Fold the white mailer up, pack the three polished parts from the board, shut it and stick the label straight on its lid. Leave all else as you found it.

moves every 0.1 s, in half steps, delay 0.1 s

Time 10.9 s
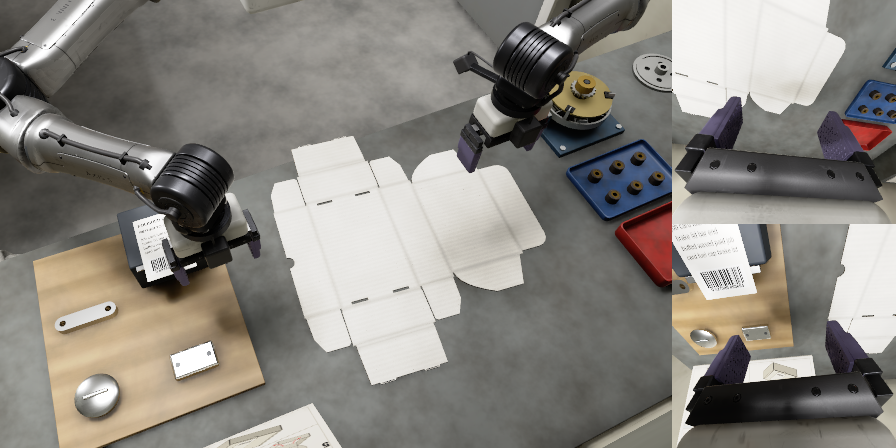C559 R462680342500600500590500543094e391643380 L565670386500600500590500543094e617634448

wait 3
R500502500e500494500 L500502500e500496500
Re499488503 Le501492502
Re499486503 Le501490502
Re501484502 Le501490502
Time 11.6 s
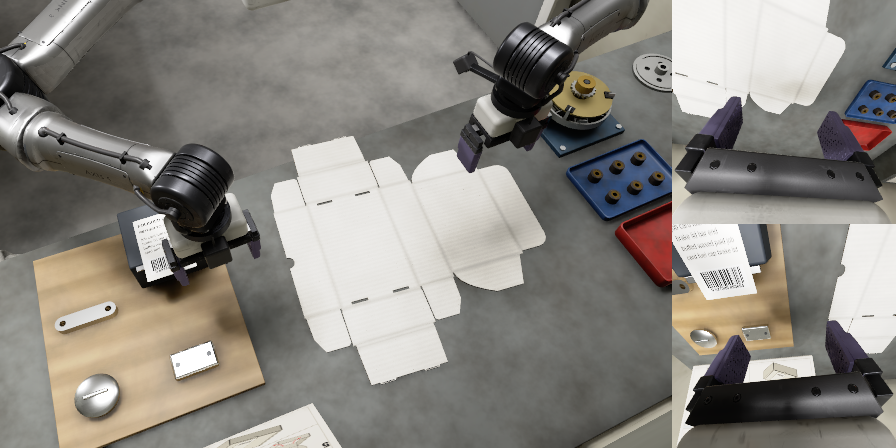C559 R462680342500600500590500543094e391641381 L565670385500600500590500543094e617633448

Re499484503 Le501488502
Re499480503 Le499484503
Re501478504 Le499484503
Re501474504 Le499482503
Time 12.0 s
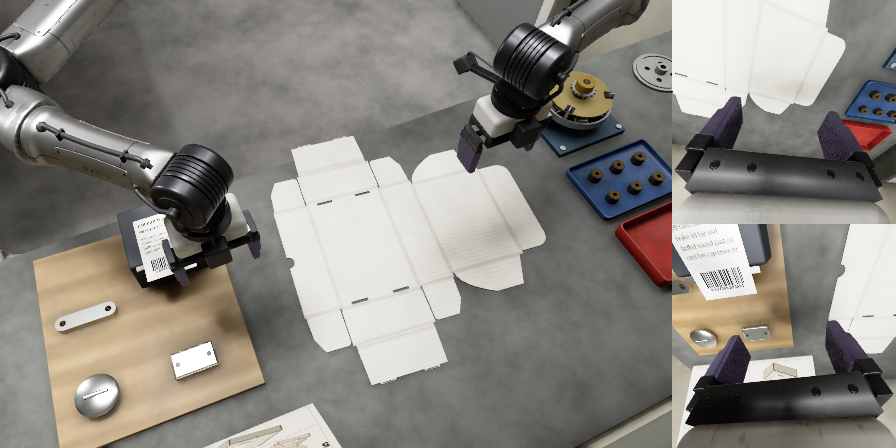C559 R462680342500600500590500543094e391637381 L565670386500600500590500543094e617630448

Re501474502 L500502500e499480503
Re501476502 Le499482503
Re501476504 Le499482503
Re503474503 Le497480503
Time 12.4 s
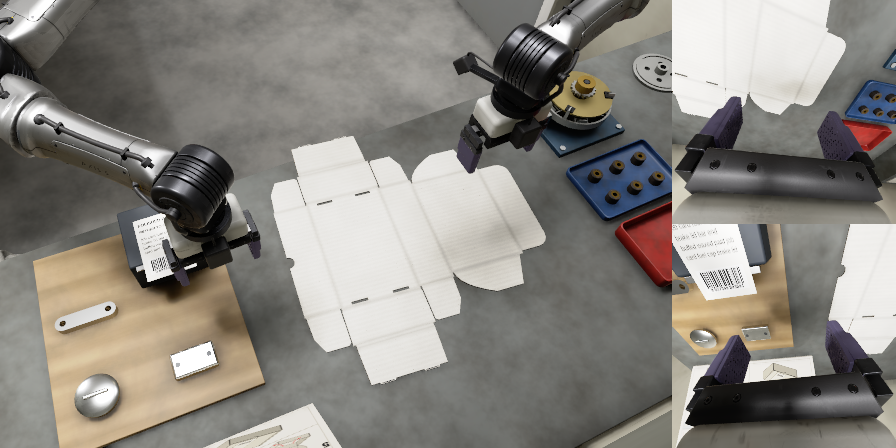C559 R462680342500600500590500543094e391631382 L565670386500600500590500543094e617625449

Re503472503 Le497480503
Re503472503 Le497478503
Re505472502 Le497478503
Re505472502 Le496478501
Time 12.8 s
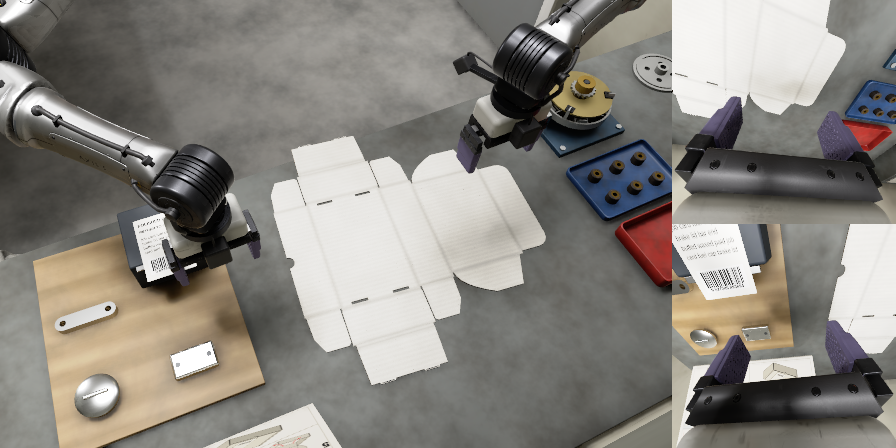C559 R462680342500600500590500543094e392625383 L565670385500600500590500543094e616621449

Re505474502 L500500500e496478501
Re505476502 Le496480501
Re505478502 Le496482501
Re504480501 L500498500e496484501
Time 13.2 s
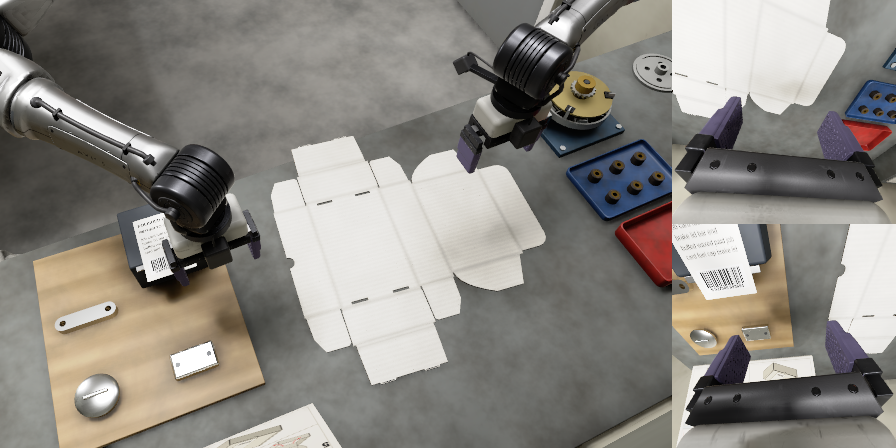C559 R462680342500600500590500543094e393620383 L565671385500600500590500543094e615616450

R500498500e504482501 Le496486501
Re503486501 Le496488501
Re503490501 Le498490501
hold
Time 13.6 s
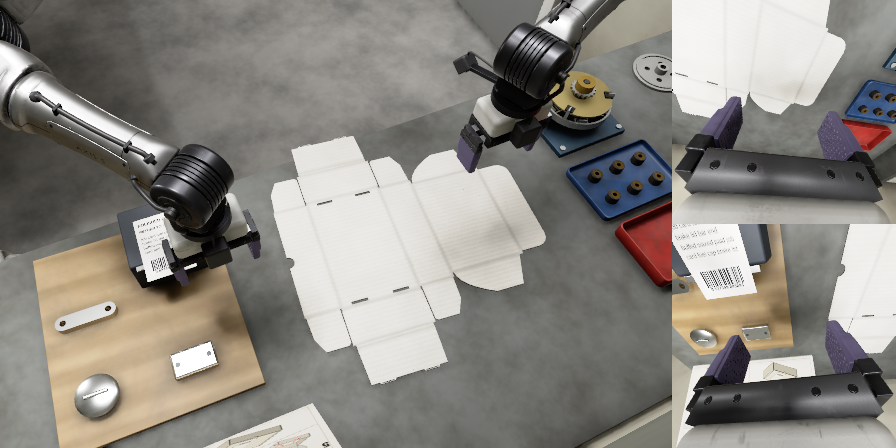C559 R462680342500600500590500543094e394617383 L565670386500600500590500543094e614613450

Re500494500 Le498496501
hold
hold
hold
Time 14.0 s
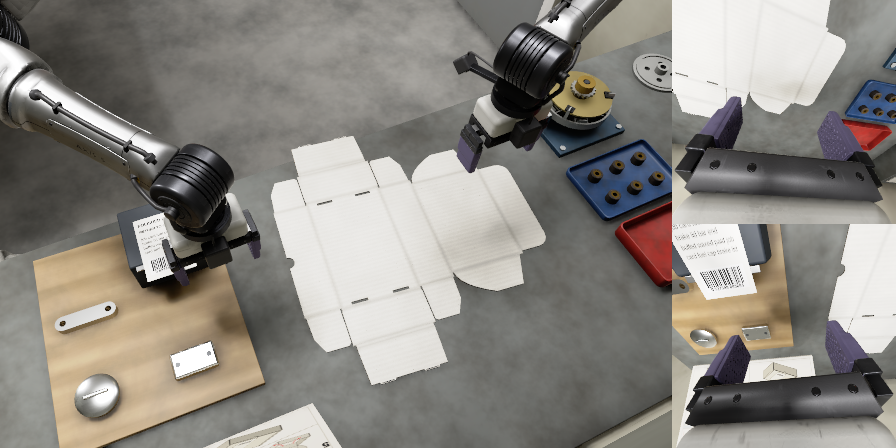C559 R462680342500600500590500543094e394616383 L565670385500600500590500543094e614613450

hold
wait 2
R499498503 L499498503
R498500505 B502500500
R498500505 L498500505 B504500500
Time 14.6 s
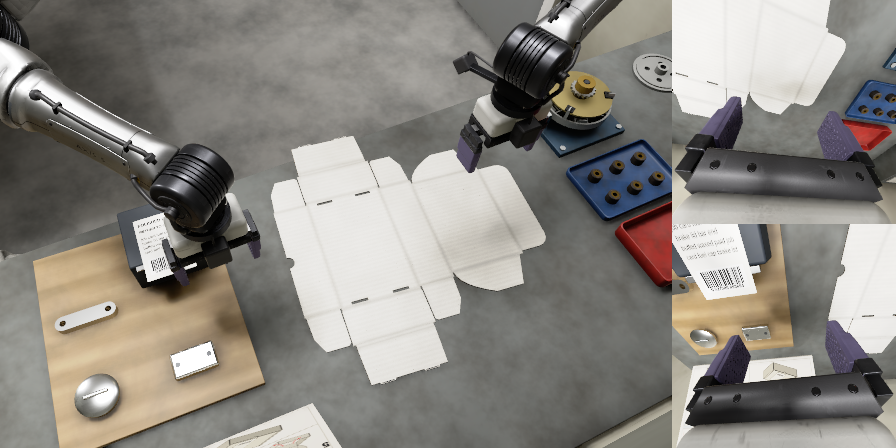C559 R462680342500600500590500543094e394616383 L565670386500600500590500543094e614613450

R498498507 L496500508 B505500500
R497498510 L495500510 B505500500
R494500515 L494500515 B506500500
R493500515 L493500517 B508500500
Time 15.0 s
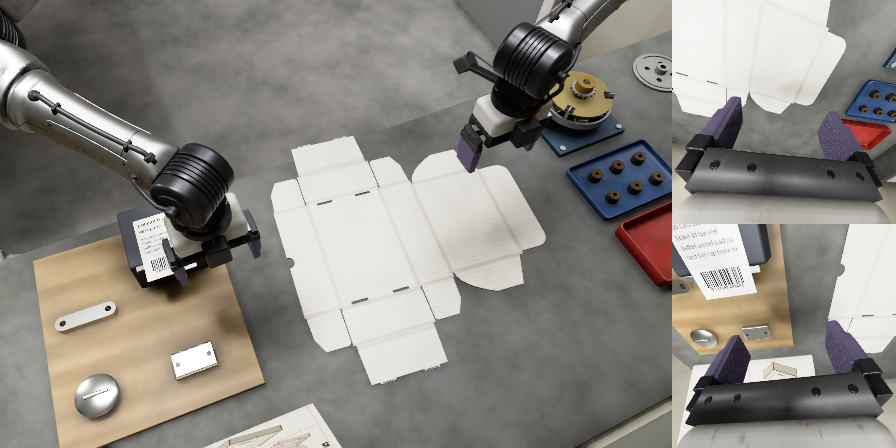C559 R462680342500600500590500543094e393616382 L565670386500600500590500543094e616613449

R493500515 L493500517 B510500500
R491500516 L491500518 B511500500
R490500520 L490500520 B511500500
R489500525 L489500523 B512500501
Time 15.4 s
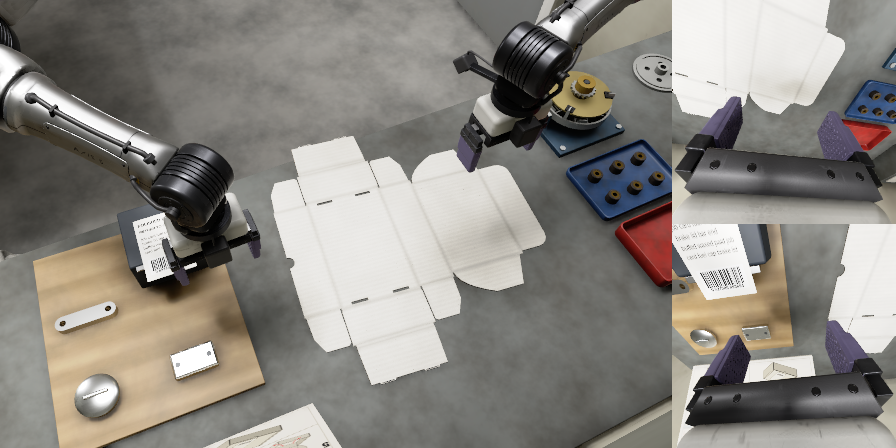C559 R462680342500600500590500543094e392615380 L565670386500600500590500543094e619614446

R488500525 L489500525 B513500501
R489500523 L489500525 B514500500
R488500525 L489498525 B514500500
R486500528 L488500527 B515500500
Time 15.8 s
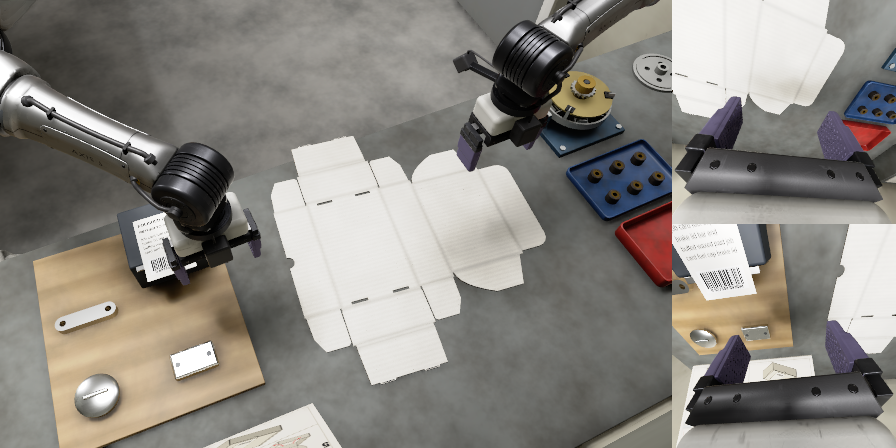C559 R462680342500600500590500543094e391614376 L565670386500600500590500543094e623615443

R487500530 L487500530 B516500500
R489500529 L486500528 B516500500
R487500530 L486500528 B516499500
R485500530 L486500532e504498507 B516499500
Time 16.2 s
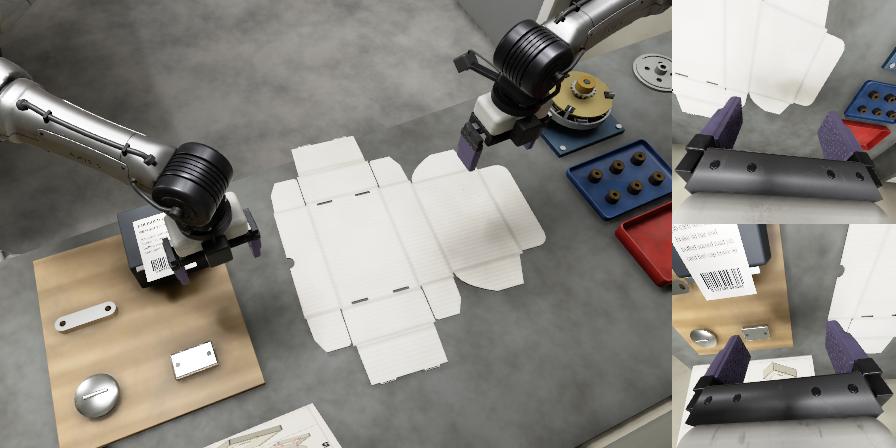C559 R463680342500600500590500543094e389612373 L565670386500600500590500543094e627616439

R482500529 L483500531 B516500501
R488500532 L487500530 B517500501
R488500532 L487500530 B517500500
R486500528 L484500529 B516500500
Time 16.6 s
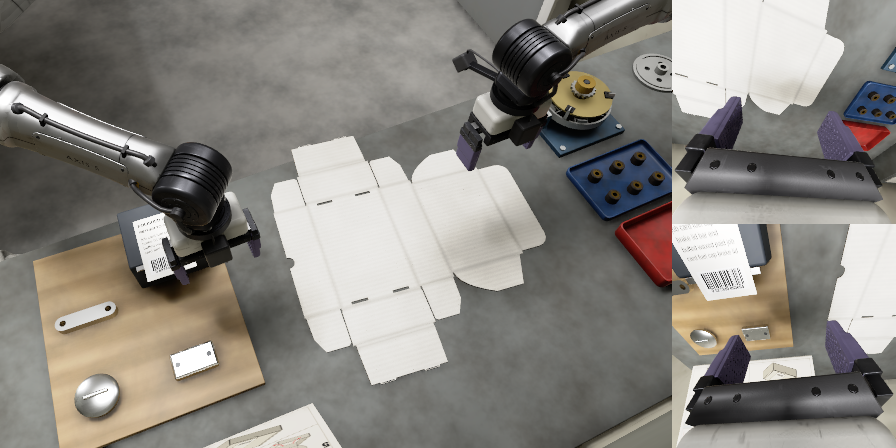C559 R462680343500600500590500543094e389610369 L565670386500600500590500543094e631616434

R486500528 L487500530 B516500500
R487500530 L487500530 B516500500
R486500528 L488500527 B515500500
R486500526 L488500527 B515500500
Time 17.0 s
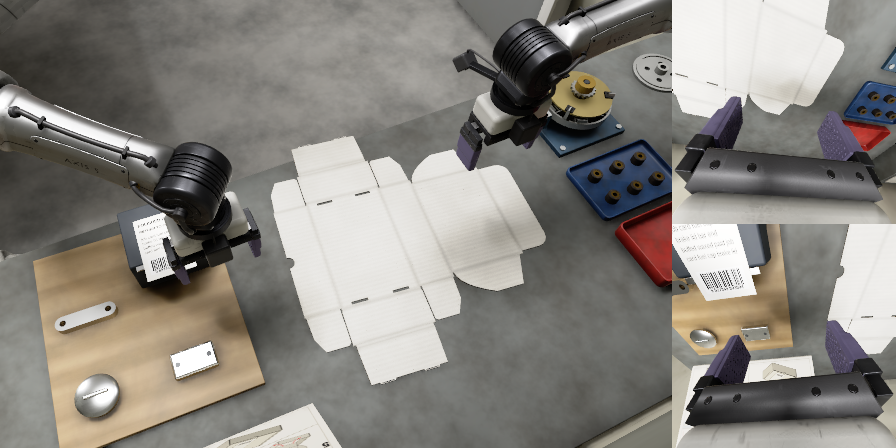C559 R463680343500600500590500543094e388608366 L565670386500600500590500543094e634618429

R488500527 L488502527 B514500500
R489500525 L489500525 B513500501
R491500522 L489500523 B512500501
R490500520 L488500521 B512500500
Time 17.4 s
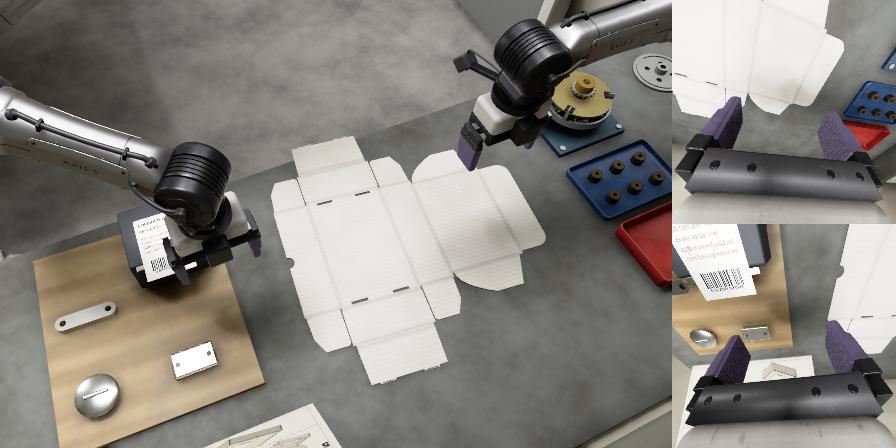C559 R463680343500600500590500543094e388607363 L565670387500600500590500543094e637619425

R490500520 L491500518 B511500500
R491500518 L493500517 B509500500
R493500517 L493500517e502498499 B508500500
R494500515 L493500515 B507500500
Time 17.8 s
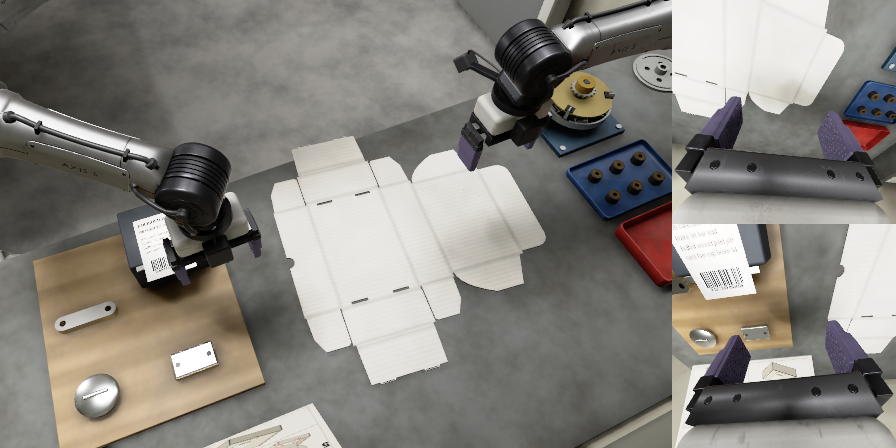C559 R463680343500600500590500543094e388605361 L565670387500600500590500543094e639620422

R494500508 L494500508 B506500500
R496500508 L496500508 B505500500
R496500508 L496500508 B504500500
R499500504 L498500505
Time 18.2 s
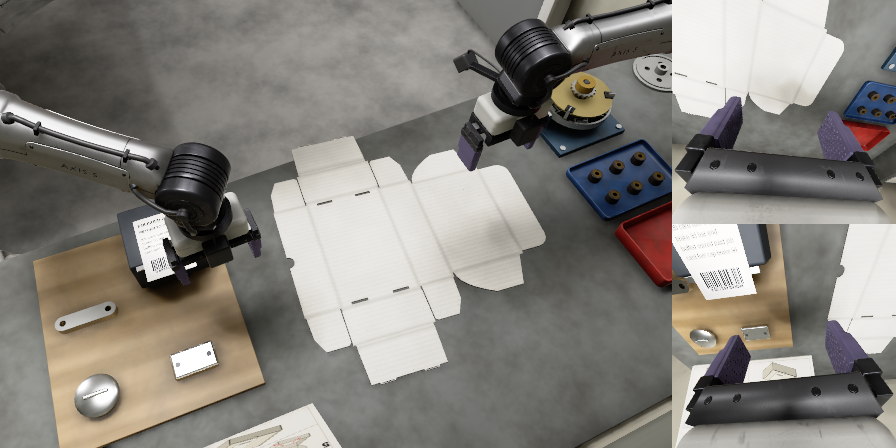C559 R463680342500600500590500543094e388605359 L565670386500600500590500543094e640620419

hold
hold
hold
R500500500
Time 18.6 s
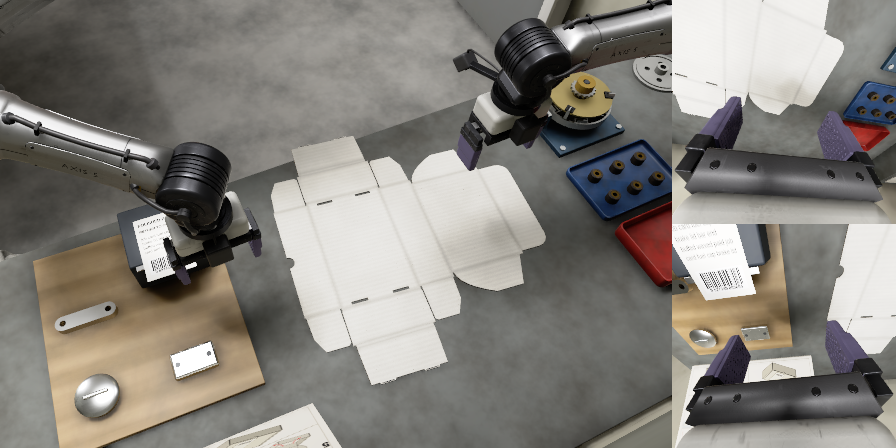C559 R463680343500600500590500543094e388605359 L565670387500600500590500543094e640620419

hold
hold
R503504501500484500460 L470524487500504500460
R508510504500468500460 L442550471500506500460
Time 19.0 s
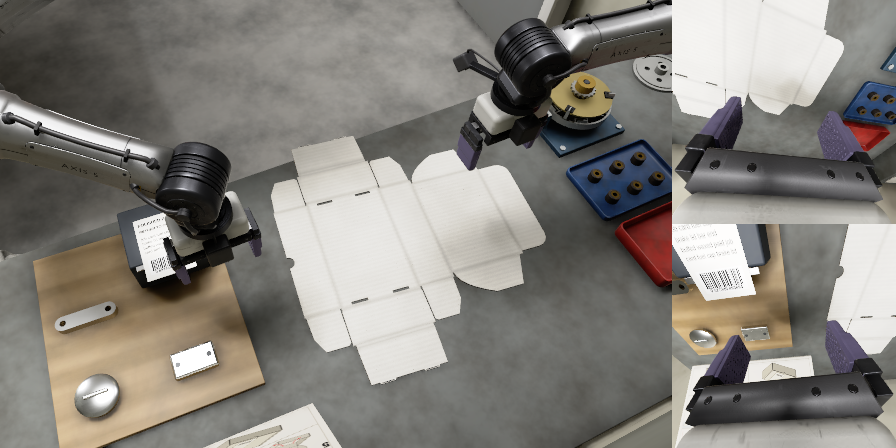C559 R463680343500600500588500547094e388605359 L563672386500600500591500542094e638622417

R505512502500462500460 L429558465500506500460
R506510504500462500500 L431556466500508500500
R508510506500462500500 L431556466500508500500
R508512506500462500460 L431556466498508501460e432532462
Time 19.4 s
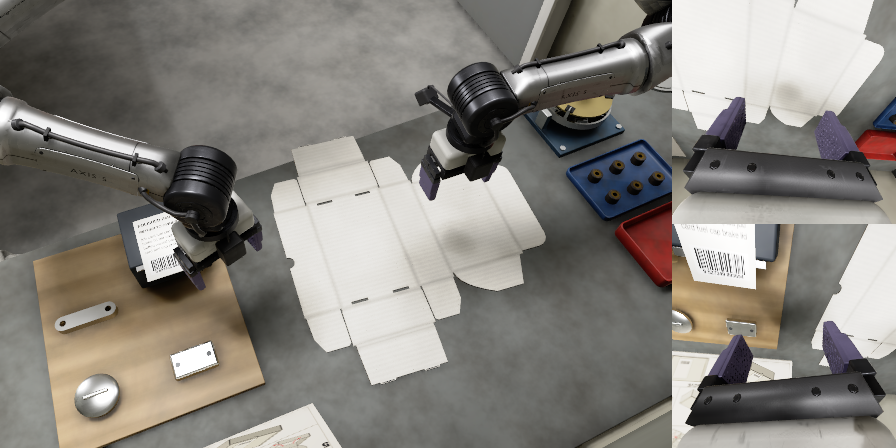C559 R465683344500600500571500571078e390607358 L548685378501600501593499537077e623631407

R506512504500462500460 L430556467498508501460e431528464
R508510504500462500460 L434558468498506501462e430530469
R508510504500462500460 L437562469498506501500
R508510504500464500460 L444566473500506500500
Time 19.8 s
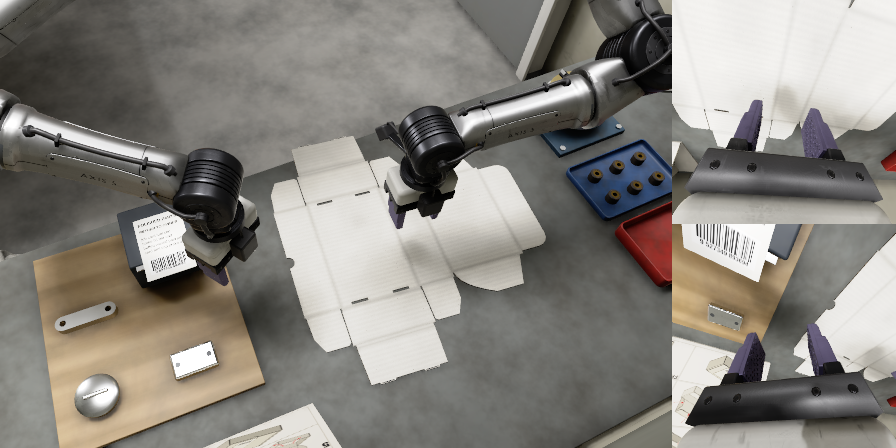C559 R466685345500600500547500588047e391609357 L533698371500600500595500532041e607638400

R508512506500464500460 L464578483501504502500
R508512506500462500462 L485584493
R508512506500462500500 L500560500
R508510504500462500500 L502530499
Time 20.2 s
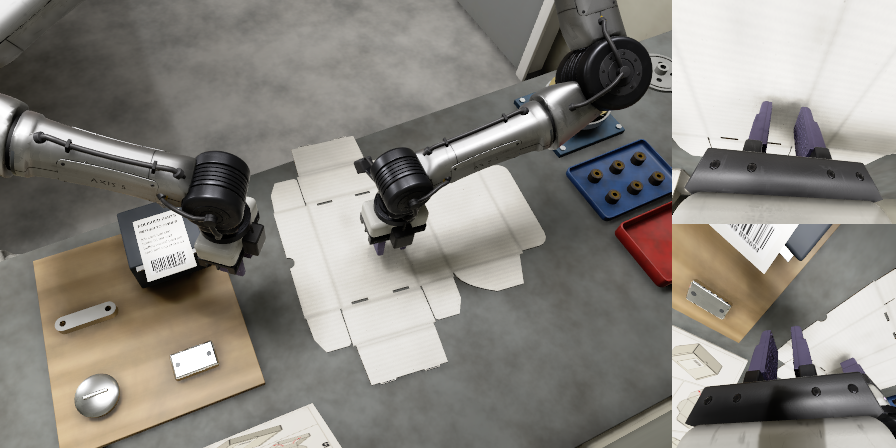C559 R468688346500600500516500599007e393611356 L528715368500600501595500530030e599645402

R507510502500462500500 L501518497e496500499
R508512504500462500500 L500516500
R508512506500462500500 L500510500
R508510506500462500500 L500508500500500500500
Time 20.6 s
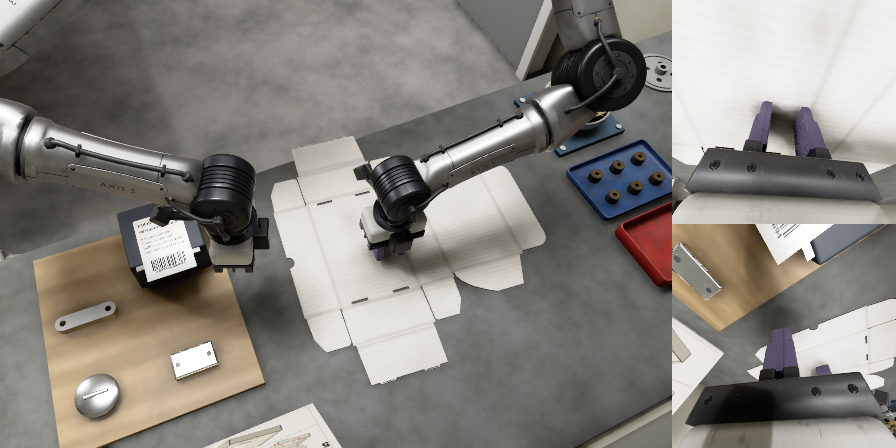C559 R470690347500600500490500600000e395613355 L528716368500600500595500530030e598645401

R506510504500464500500
R506510504500464500500
R506510504500462500500
R506510504500462500500
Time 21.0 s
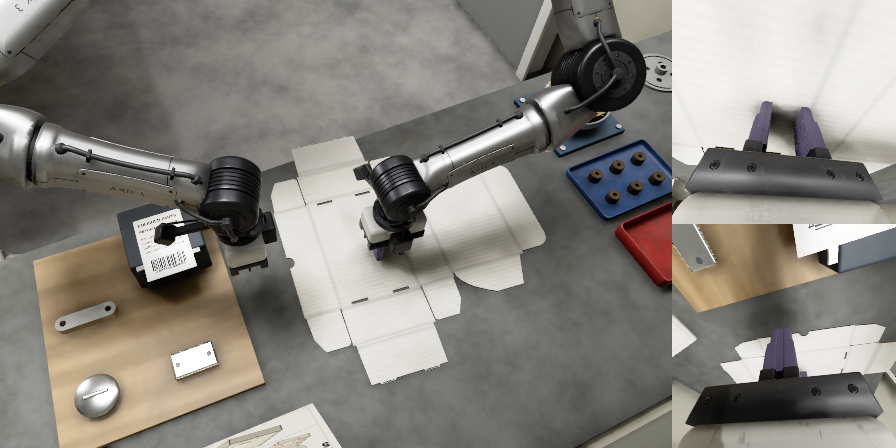C559 R471693348500600500462500593000e396615354 L528716368500600500595500530030e598645401

R506512504500462500500e511502490
R508512504500462500500
R508510504500464500500
R506510504500464500500
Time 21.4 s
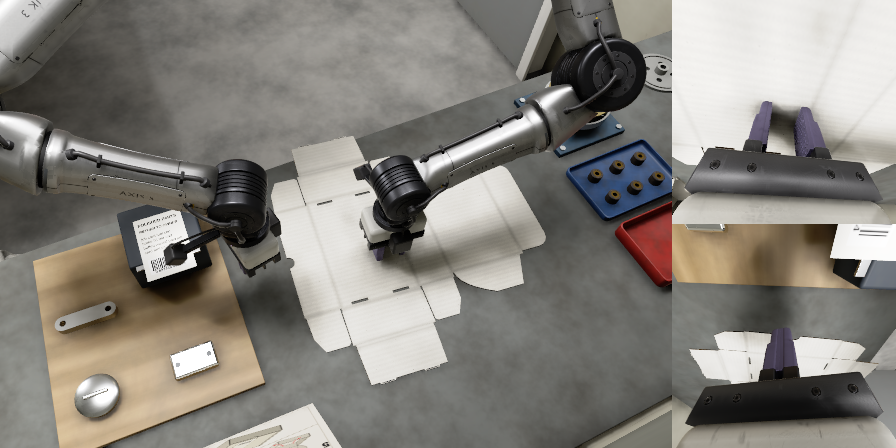C559 R473695349500600500437500578000e399616352 L528716368500600500595500530030e598645401

R506510504500462500500
R506510504500462500500
R506510504500462500500
R506510504500462500500
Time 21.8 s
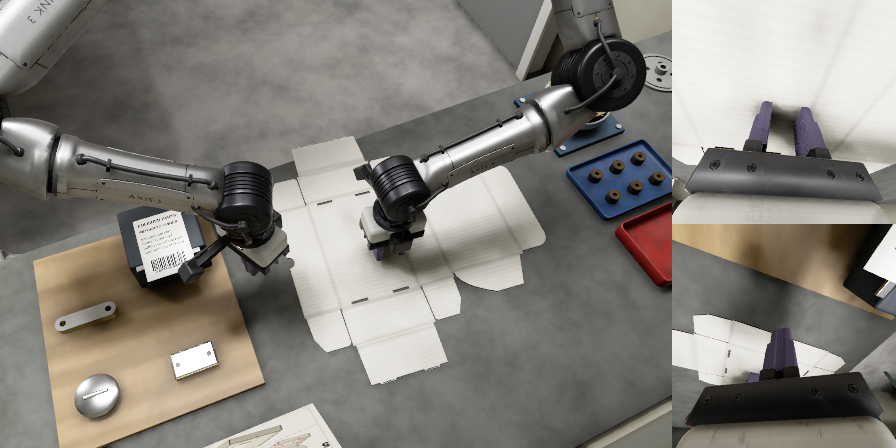C559 R475698350500600500417500556000e401617351 L528716368500600500595500530030e598645401

R506510504500464500500
R506512504500464500500
R506512504500462500500
R506510504500462500500
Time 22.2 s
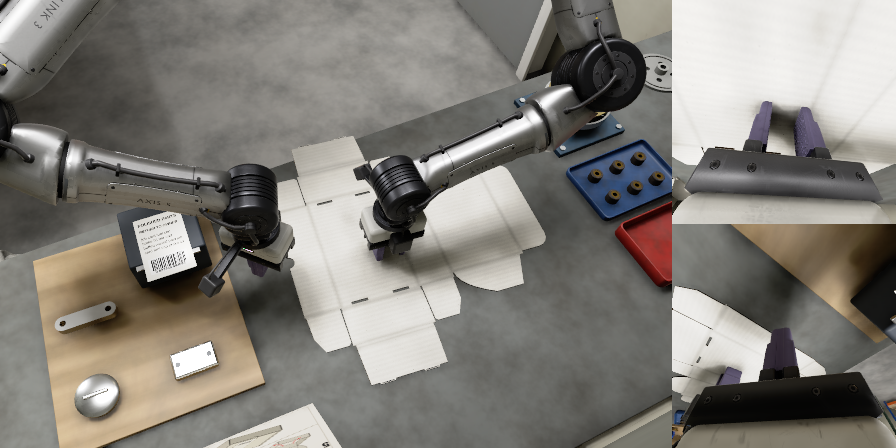C559 R476701351500600500404500527000e403618350 L528716368500600500595500530030e598645401

R506510504500462500500
R508510504500462500500
R506510504500464500500
R506512504500464500500
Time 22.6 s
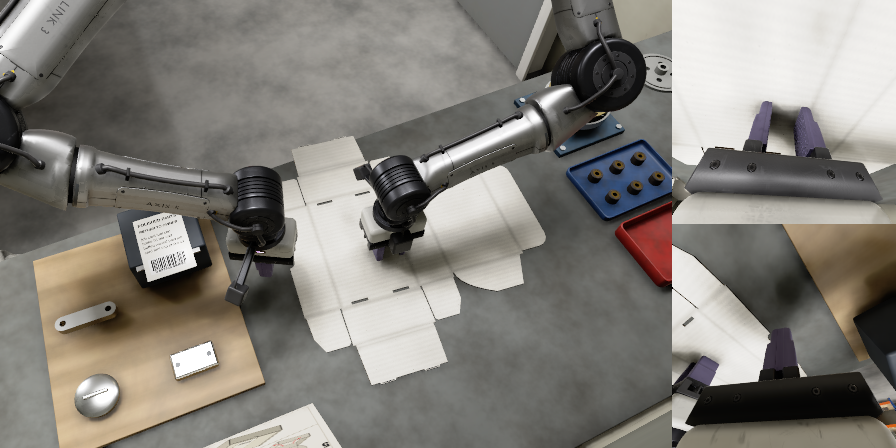C559 R478703352500600500400500502000e405619348 L528716368500600500595500530030e598645401

R506512504500462500500
R508516504500462500500
R513538506500470500500
R515558507500478500500e533530491
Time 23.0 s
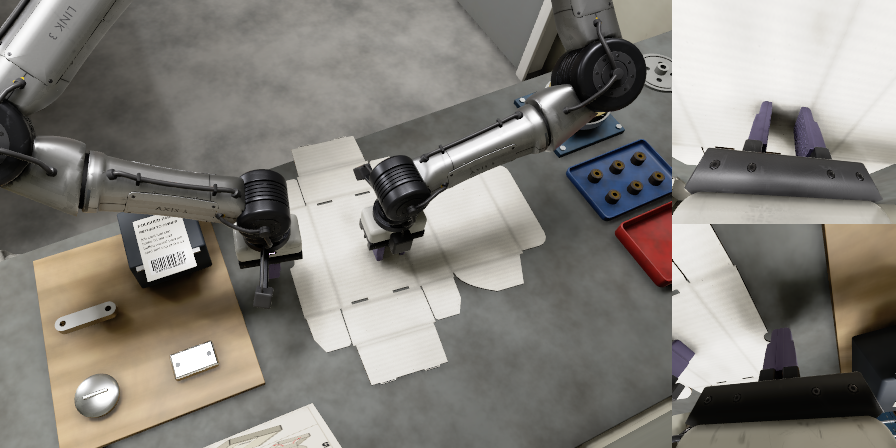C559 R480710353500600500404500473000e409622347 L528716368500600500595500530030e598645401

R510546505500488500500e525522494
R503522501e512510498
hold
hold
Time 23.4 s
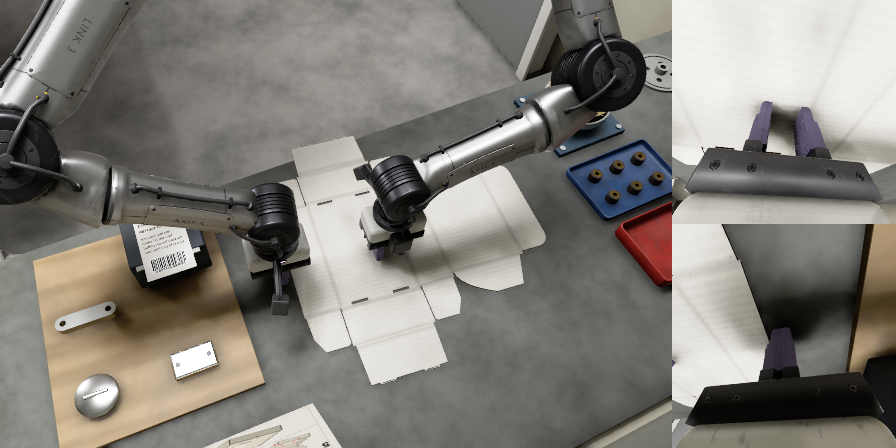C559 R481714353500600500405500470000e412625346 L528716368500600500595500530030e598645401

hold
hold
hold
R497500499
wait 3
R502510499 L500514500
R504520501 L500518500
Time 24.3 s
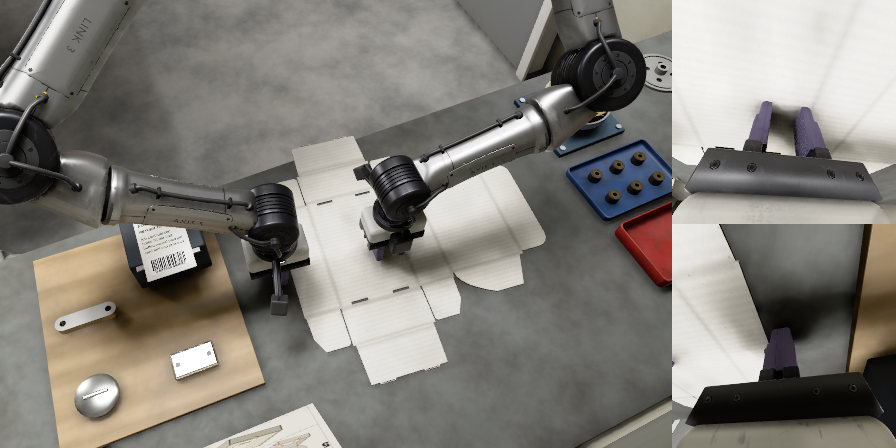C559 R482716353500600500405500470000e413626346 L528716368500600500595500530030e598645401

R508516504
R510504505
R515504507
R515502506
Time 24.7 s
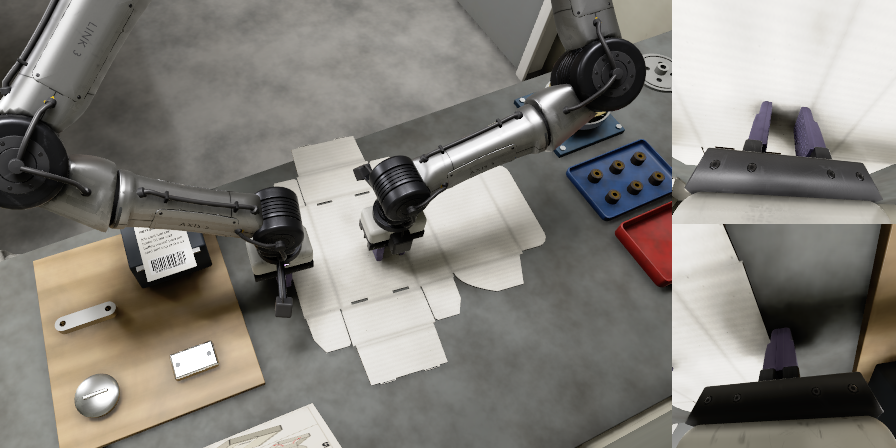C559 R483717354499600500405499470000e415627346 L528716368500600500595500530030e598645401

R512498504
R507492502
R508482504
R510472503501500496500
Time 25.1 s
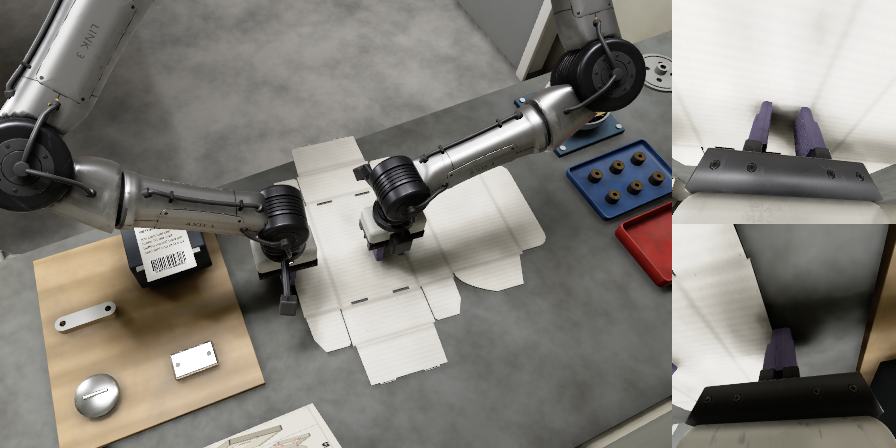C559 R484715354499600500405499470000e415627345 L528716368500600500595500530030e598645401

R516466505504500486500
R522464507507500478500
R530464509509500471500
R538466512509500470500
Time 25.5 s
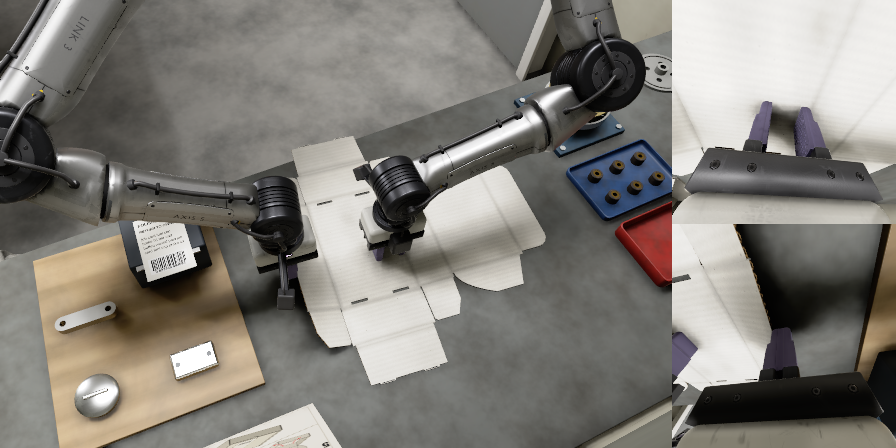C559 R487708355511599504405512471000e410623346 L528716368500600500595500530030e598645401

R545472514508500468500
R550482517510498467500
R550492517509498470500
R545496514508500474500
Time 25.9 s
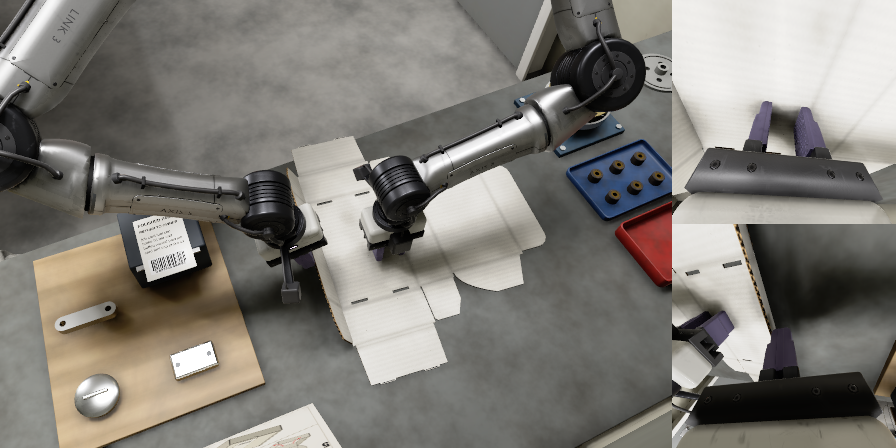C559 R497704358534593511411536472000e408622347 L528716368500600500595500530030e598645401

R542502513508500474500
R541510514509500471500
R536516513508500474500
R532520512507500478500
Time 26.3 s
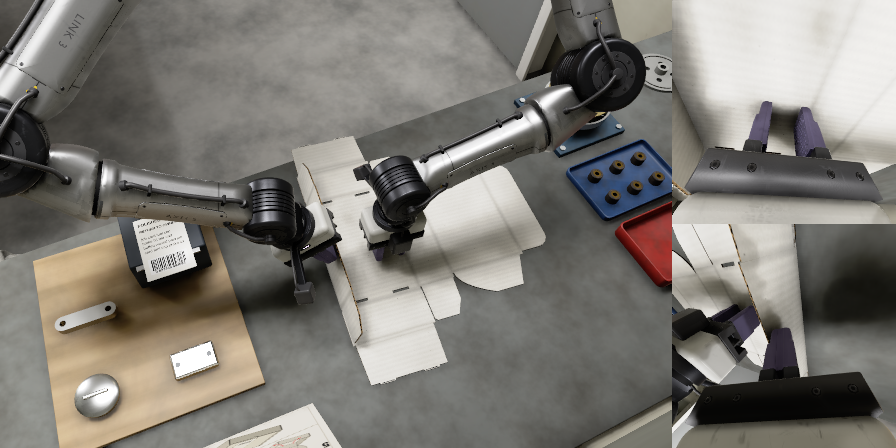C559 R504705360550585516419552474000e410626348 L528716368500600500595500530030e598645401

R527522510504500486500
R520522508
R510518505
R506514504501500502500
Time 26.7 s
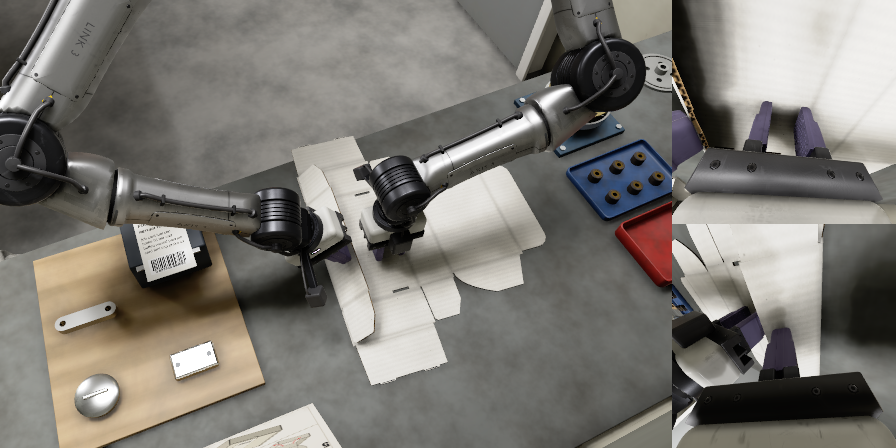C559 R509708362555582517422558475000e413629348 L528716368500600500595500530030e598645401

hold
hold
hold
hold
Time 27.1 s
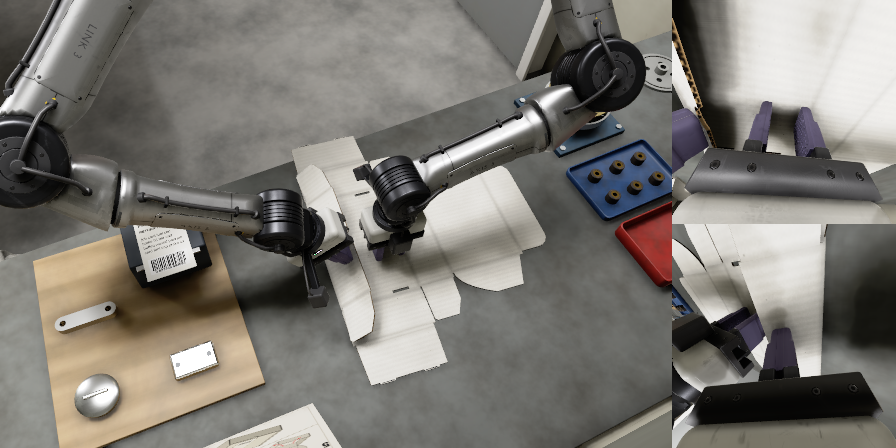C559 R509709362555582517422558475000e413630348 L528716368500600500595500530030e598645401

hold
hold
hold
hold
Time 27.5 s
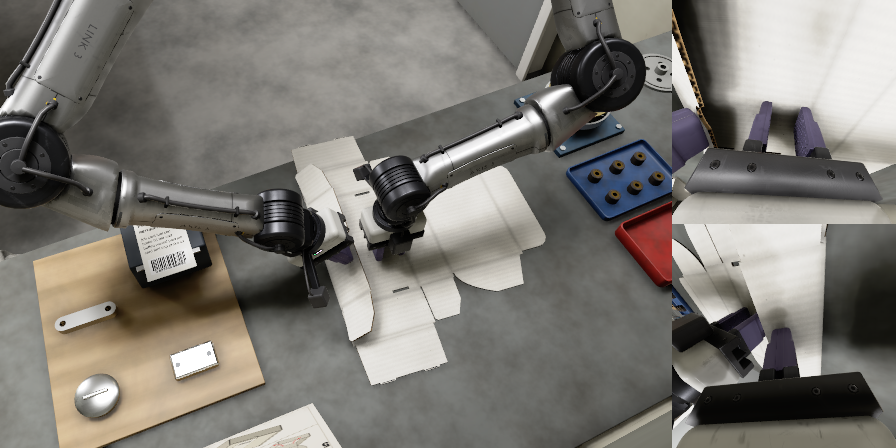C559 R509709362555582517422558475000e413630348 L528716368500600500595500530030e598645401

hold
hold
hold
hold
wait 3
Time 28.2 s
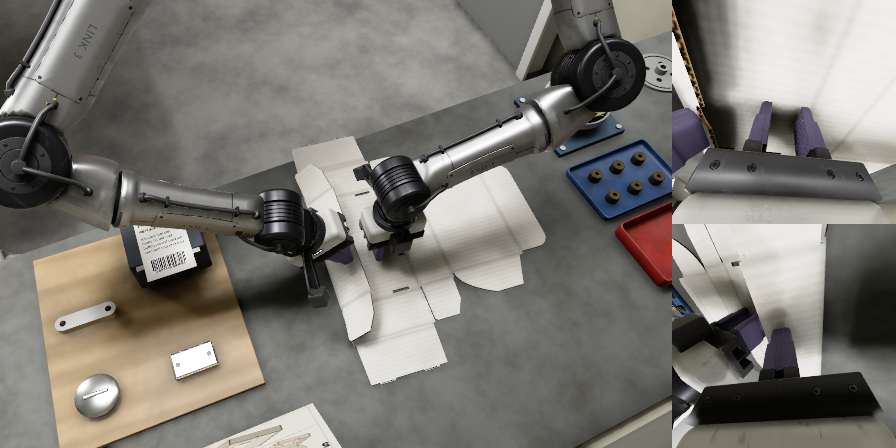C559 R509709362555582517422558475000e413630348 L528716368500600500595500530030e598645401

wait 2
R482488491495500516500
R466468482491500530540
R464456474489500535540
R472454474489500535540
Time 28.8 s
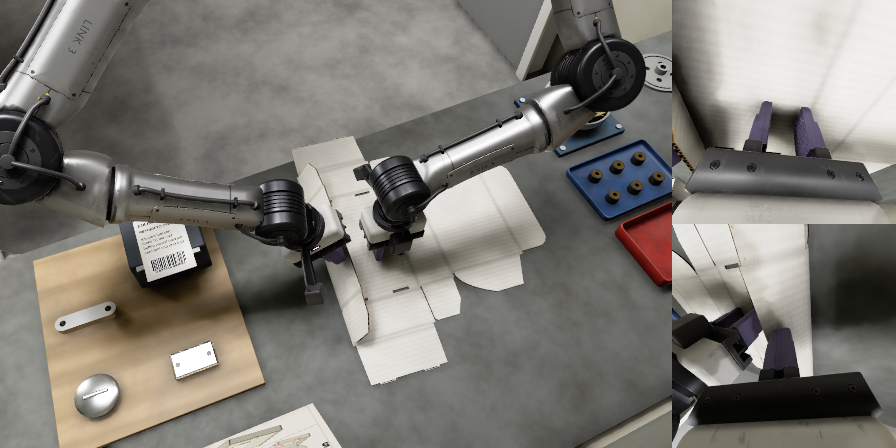C559 R503702358537592512412539472006e412625346 L528716368500600500595500530030e598645401

R483466476489500535540
R488484479489500535534
R494502483489500535500
R495518485489500535500
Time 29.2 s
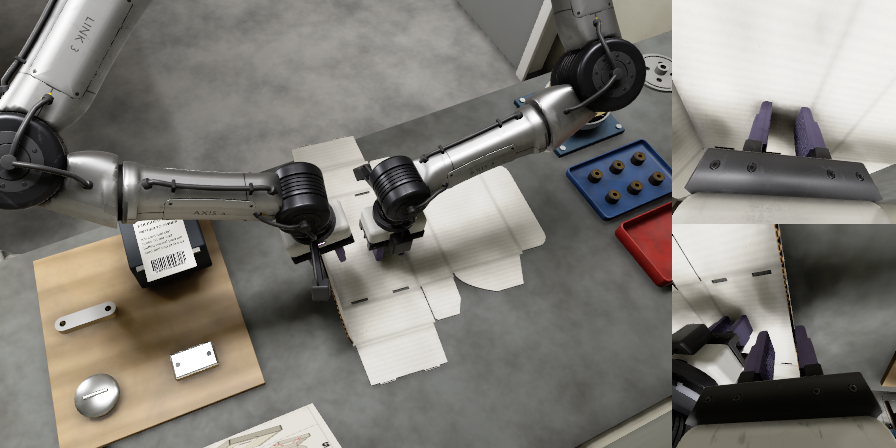C559 R502700354511599504405512470042e419624341 L528716368500600500595500530030e598645401

R497542492493500528500
R499558498495500516460
R503542503496500508460
R506516504499500503460
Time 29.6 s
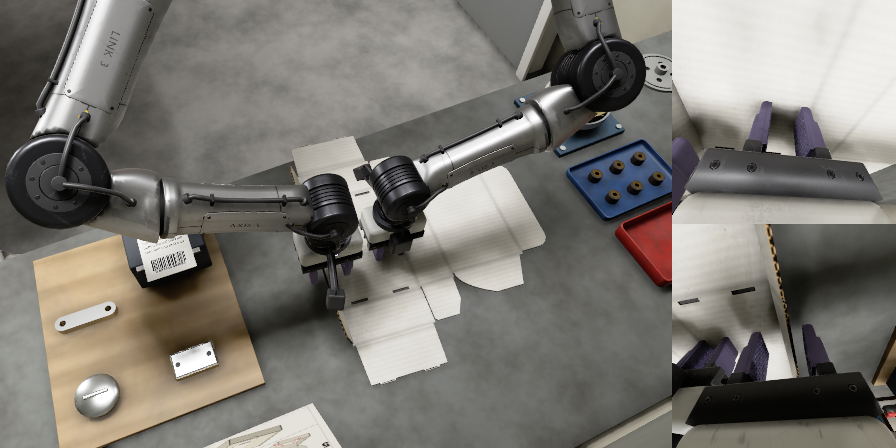C559 R502709353500600500405500470040e428630340 L528716368500600500595500530030e598645401

R507502502498500501460
hold
hold
R498500501
